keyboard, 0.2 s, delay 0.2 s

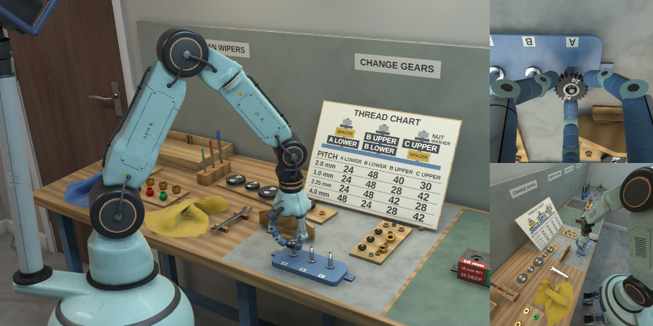R 69 803 1304, 0 100 0, -42 0 91, 32, tips 0 -24 147, 21 12 146, -21 11 146. Base. Camera 863, -3 40 91, 100 7 0

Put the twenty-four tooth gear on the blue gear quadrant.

> f9 x15
